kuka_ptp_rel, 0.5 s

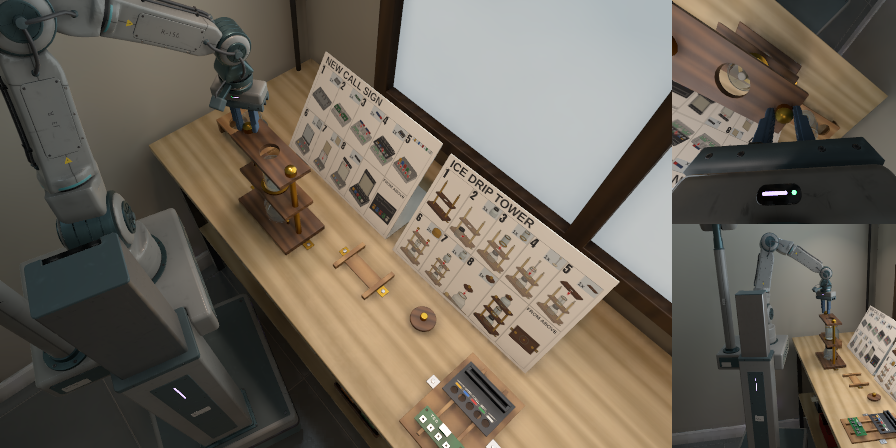R joints 9 15 -65 121 17 54 135, 216 -352 281, 0 0 -100, 62 78 -1, 26. Torso joints 569. Base. Camera -584 -202 1095, 49 -23 -84, -43 -90 -1

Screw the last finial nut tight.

PTP_REL {A1 -6.09, A2 5.69, A3 -9.86, A4 0.37, A5 7.83, A6 2.10, A7 22.15}
GRIP(20.2)
